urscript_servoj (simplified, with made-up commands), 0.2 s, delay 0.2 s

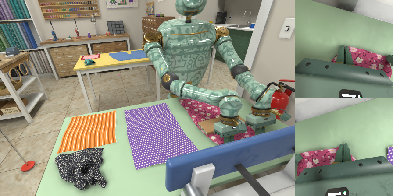R joints 68 0 -51 48 59 -94 64, 665 -72 816, 30 0 -95, -1 -100 0, 2. L joints 63 0 -39 53 52 -98 60, 663 91 816, 31 0 -95, -1 -100 0, 2. Torso joints 290. Base. Camera 995 -493 1338, -84 19 -51, 25 97 -5
right: servoj([1.1832, 0.0047, -0.8827, 0.8334, 1.0367, -1.6341, 1.1160])
right: rq_move(251)
left: servoj([1.0913, 0.0037, -0.6855, 0.9211, 0.9022, -1.7101, 1.0486])
left: rq_move(251)
set_torso([0.290])
set_base([0.000, 0.000, 0.0000])

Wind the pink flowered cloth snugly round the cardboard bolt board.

right: servoj([1.1664, 0.0479, -0.8646, 0.9963, 1.0564, -1.7658, 1.2193])
right: rq_move(255)
left: servoj([1.0619, 0.0325, -0.6563, 1.0789, 0.9257, -1.8399, 1.1270])
left: rq_move(249)
